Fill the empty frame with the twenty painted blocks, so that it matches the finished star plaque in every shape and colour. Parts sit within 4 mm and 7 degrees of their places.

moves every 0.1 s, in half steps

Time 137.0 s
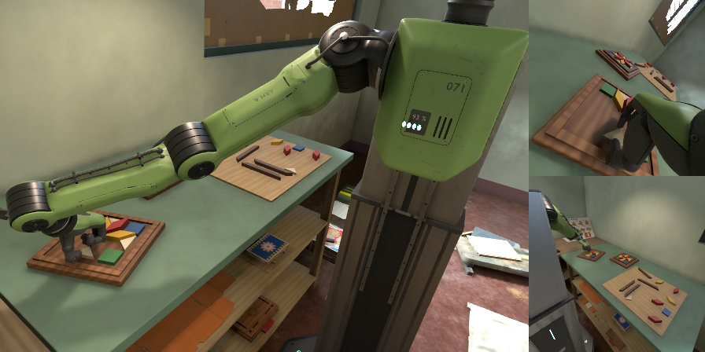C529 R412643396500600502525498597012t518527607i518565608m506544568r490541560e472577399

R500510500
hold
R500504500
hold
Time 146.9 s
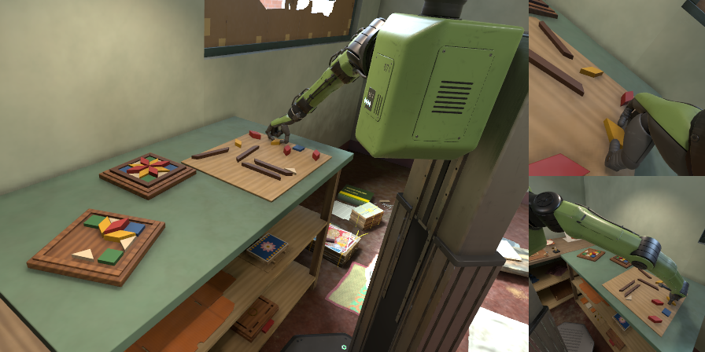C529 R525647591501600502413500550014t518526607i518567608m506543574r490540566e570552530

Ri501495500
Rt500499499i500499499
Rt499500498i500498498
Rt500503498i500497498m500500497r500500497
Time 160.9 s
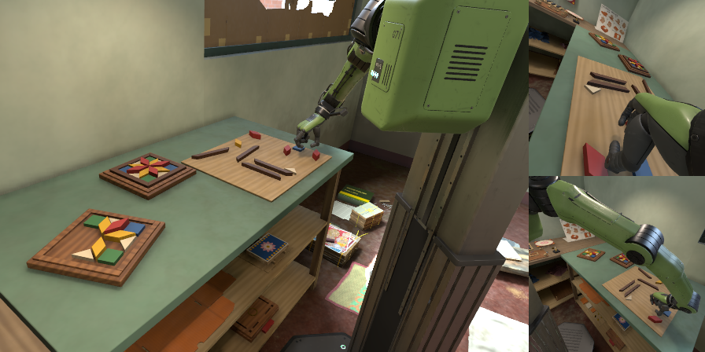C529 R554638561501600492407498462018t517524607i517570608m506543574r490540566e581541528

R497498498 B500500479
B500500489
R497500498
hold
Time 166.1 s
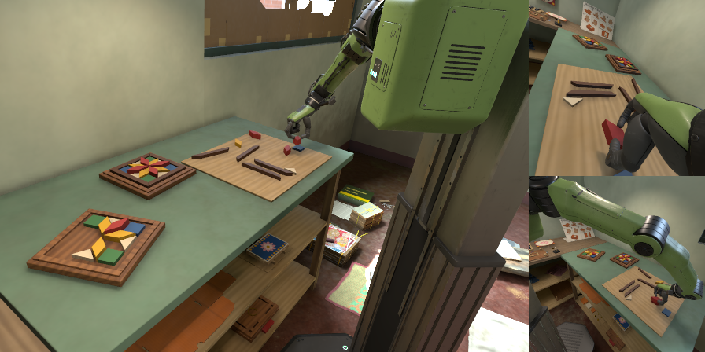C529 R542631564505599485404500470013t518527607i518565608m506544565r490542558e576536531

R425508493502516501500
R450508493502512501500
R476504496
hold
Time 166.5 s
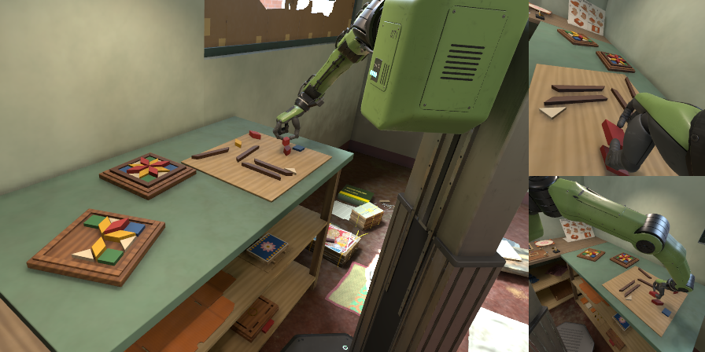C529 R531632563504599485402500478013t518527607i518565608m506544565r490542558e573535532

hold
hold
hold
B500500502
B500500507
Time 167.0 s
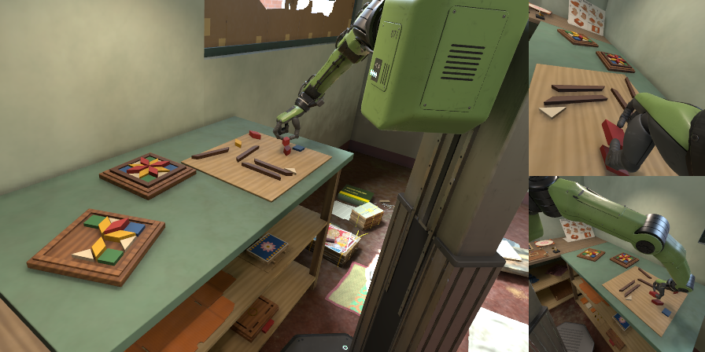C529 R531632563503599485402500478013t518527607i518565608m506544565r490542558e573535531

B500500516
B500500526
R496498499 B500500534
B500500542
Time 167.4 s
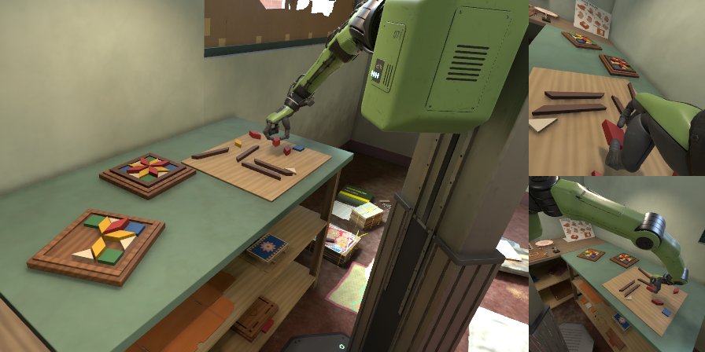C529 R519632558504599485404500471013t518527607i518565608m506544565r490542558e565535530

B500500550
R498500499 B500500557
B500500563
B500500569
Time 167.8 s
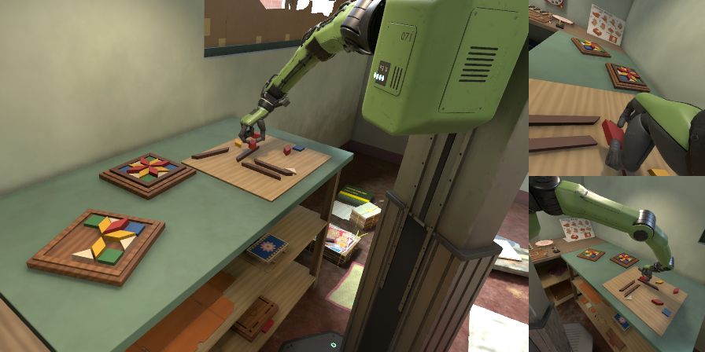C529 R498632547506599486410500457013t518527607i518565608m506544565r490542558e546535526

R499500499 B500500574
B500500580
B500500582
R501498497 B500500585
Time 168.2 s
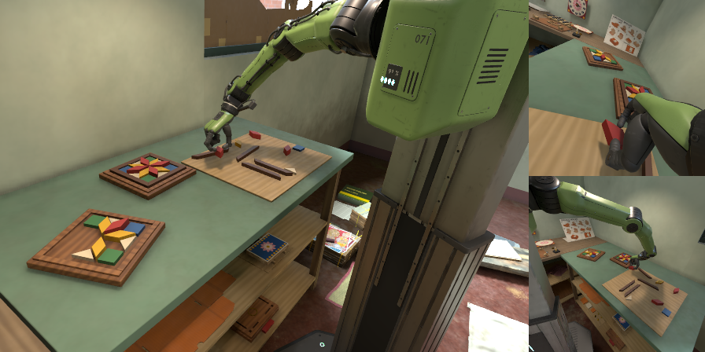C529 R467632520510599488423500436013t518527607i518565608m506544565r490542558e522535514

B500500587
B500500589
B500500588
B500500587
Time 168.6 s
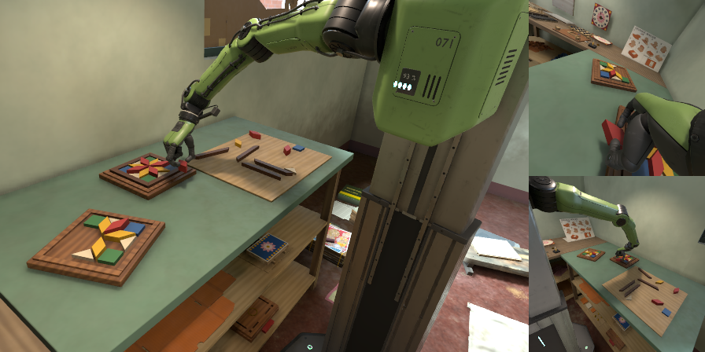C529 R445632491512599491439500421013t518527607i518565608m506544565r490542558e497535494

R500500500 B500500586
B500500583
B500500580
B500500576
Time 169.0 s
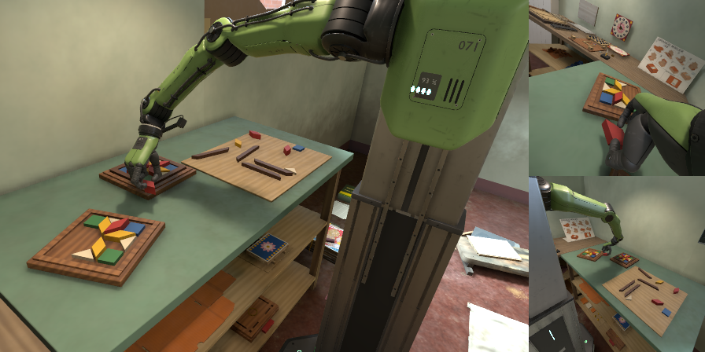C529 R428632451514599494462500408013t518527607i518565608m506544565r490542558e480535471

B500500571
B500500564
B500500558
R502500502 B500500551
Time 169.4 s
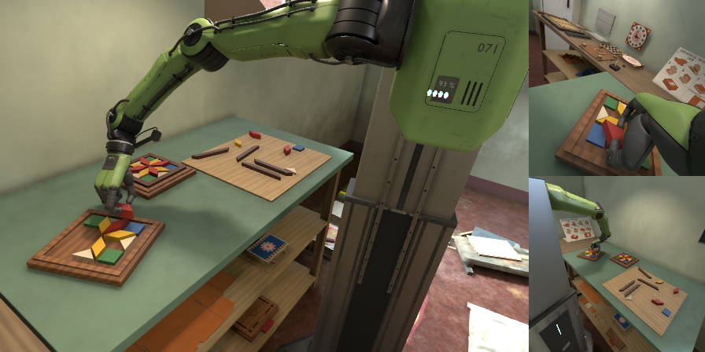C529 R424632425515599497477500403013t518527607i518565608m506544565r490542558e470535450

B500500544
B500500535
R500498502 B500500527
B500500519
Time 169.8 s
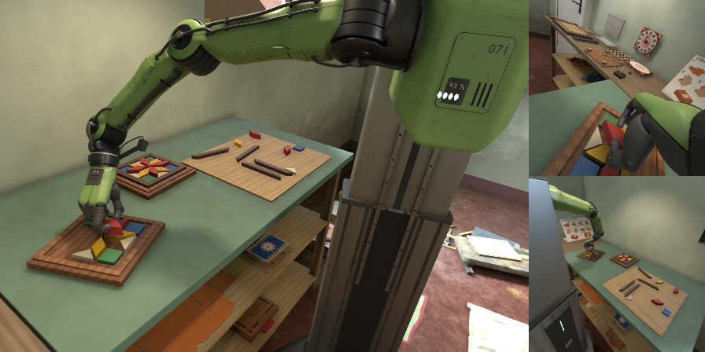C529 R423632407515599498488500401013t518527607i518565608m506544565r490542558e466535437

R500500502 B500500510
R501500504
hold
hold
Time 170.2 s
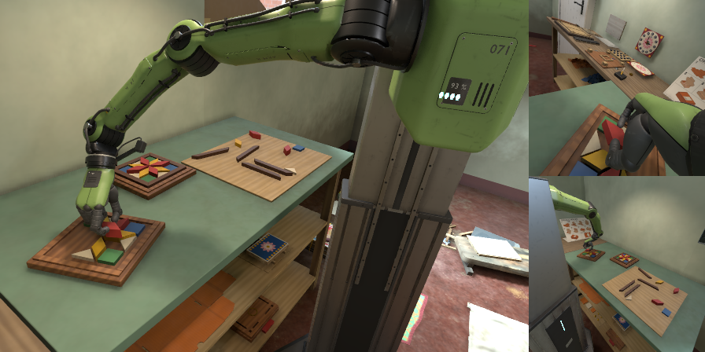C529 R423632405515599499490500401013t518527607i518565608m506544565r490542558e466535435

hold
R501500498
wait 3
R501502498500502500500
R502506494502502501500
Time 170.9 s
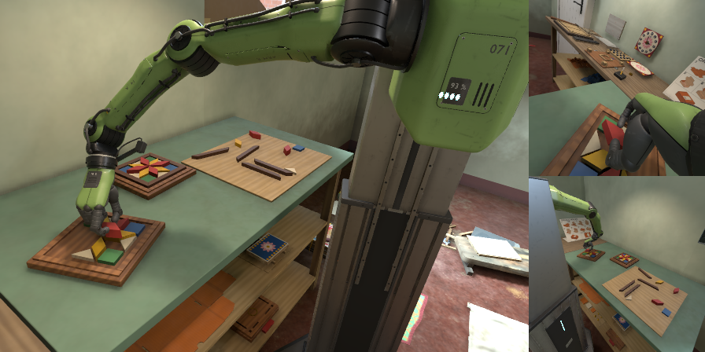C529 R423633405515599498489500401013t518527607i518565608m506544565r490542558e466535435

R502512494503504503500
R501518496503506505500
R504524499500506506500
R504526499500504508500
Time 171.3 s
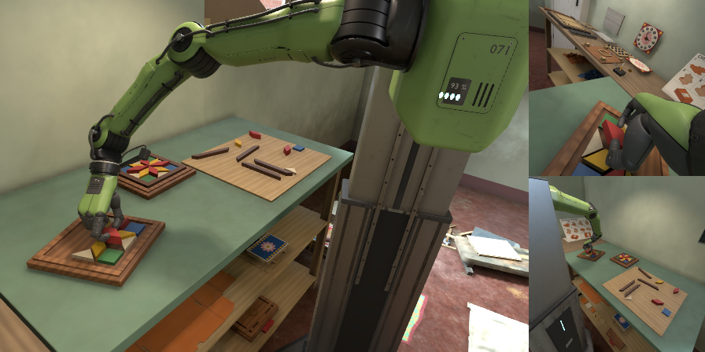C529 R423637405511599499485501401013t518527607i518565608m506544565r490542558e467536436

R504524499501502511500
R502520499501502511500
R502514501500500508500
R502510501
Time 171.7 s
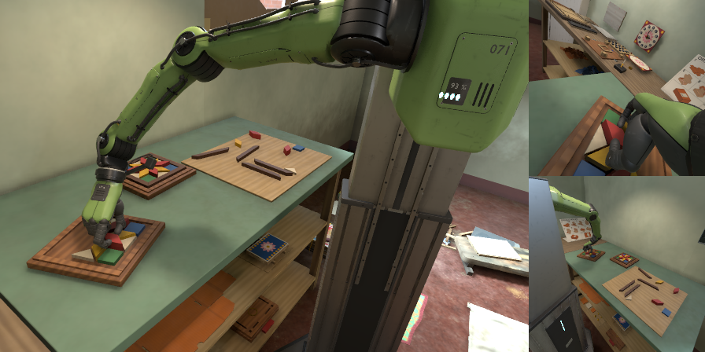C529 R423640405505600500484500401013t518527607i518565608m506544565r490542558e468538438

R500506500499500504500
hold
hold
hold
Rt500502499i500497500
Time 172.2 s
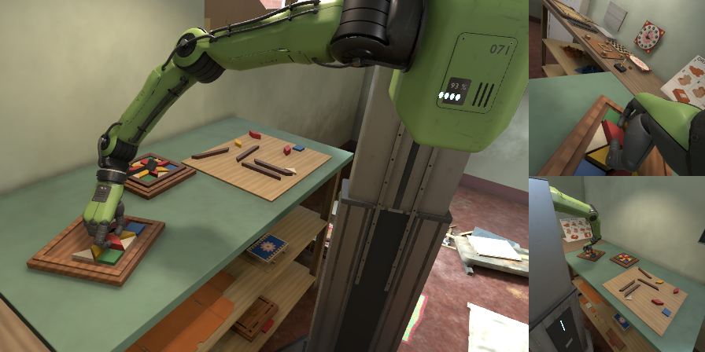C529 R423641405504600499484500401013t518527607i518565608m506544565r490542558e469539438

Rt499500500i500499500
Rt500498500i500502500
Rt500496500i500503499
Rt500496500i500505500
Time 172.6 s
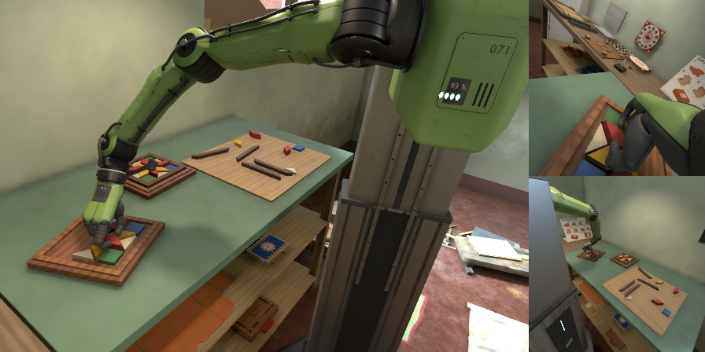C529 R423641405504600499484500401016t517524607i517567608m506544565r490542558e469539438

R502500501t500498500m500499505r500499504
Ri500502500m500500506r500499505
Rt500501499m500500506r500499506
R500496500501500498500i499500499m500500505r500499505
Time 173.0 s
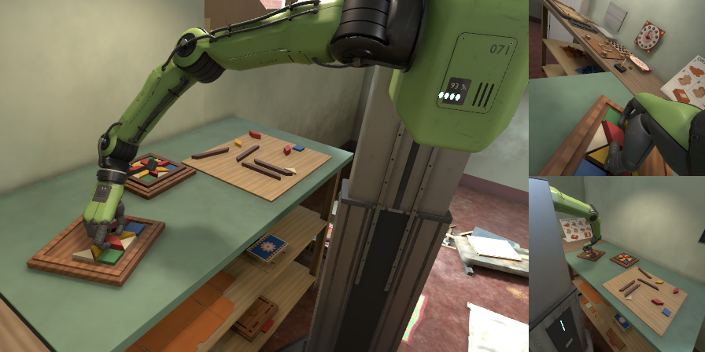C529 R423641405504600499484500401018t517523607i517570608m506544571r490541563e469539438

R500492500501500496500
R498486499500500494500
R498480499501500490500m500500501
R498472499501496490500
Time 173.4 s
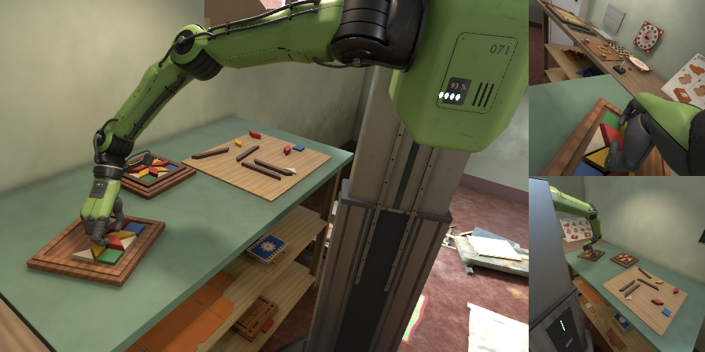C529 R423638405509600500484501401018t517524606i517570608m506543574r490540566e468538437

R498468499498490491500
R498472499498488493500
hold
hold
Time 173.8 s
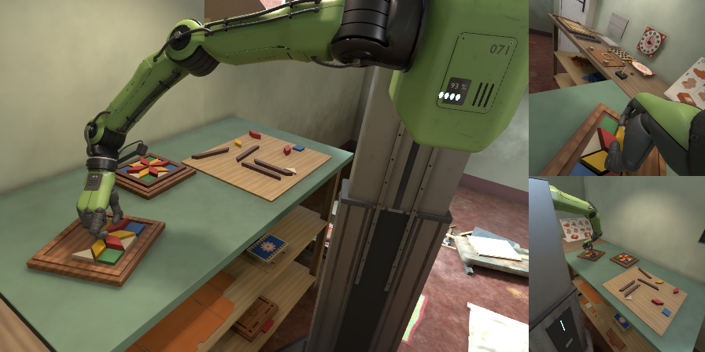C529 R423634405513599499490501400018t517524606i517570608m506543574r490540566e466535435

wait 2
Rt500498504i499504506
Rt501489514i498515515
R500498500t502476517i498527516
Rt498469512i500529509
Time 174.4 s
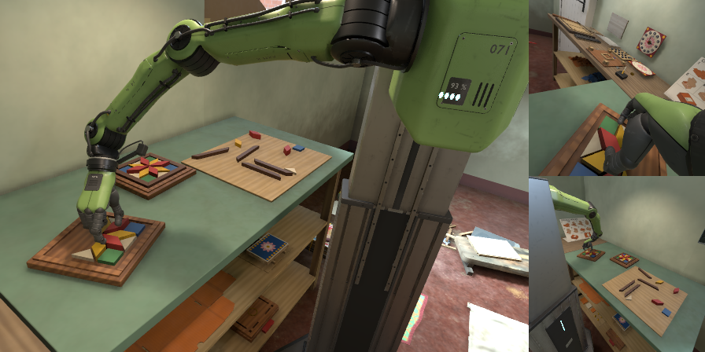C529 R423634405513599499490501400037t518513620i515586623m506543574r490540566e466535435

Rt498476503
Rt497488500i501508499
Rt498495499
hold
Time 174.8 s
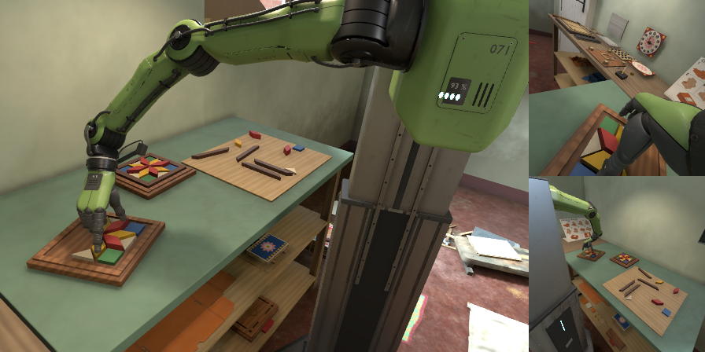C529 R423633405513599499490501400071t515488623i515606624m506543574r490540566e466535435

R503500505t500506501i500496501
R513500528499496496500t500514501i499489501
R528498559496492491500t500514501i499489501
R541498594494490490500i500487500
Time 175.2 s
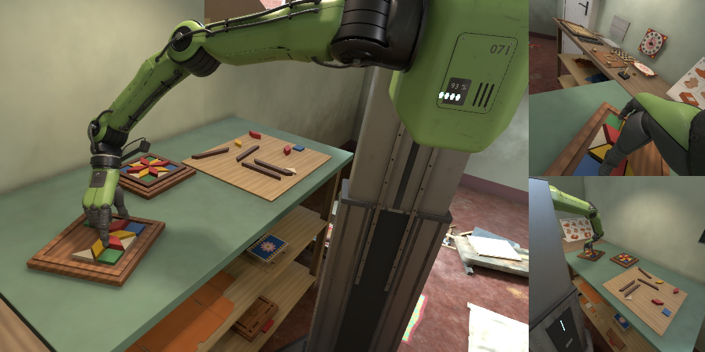C529 R426633410516599499493500400056t515499624i515595625m506543574r490540566e467536437

R554498616492488490500t500506500i500487500
R561498626489488493500t500501498i500487500
R566496625488490497500t500502498i500487500
R567496621489492501500t500510499i500488500
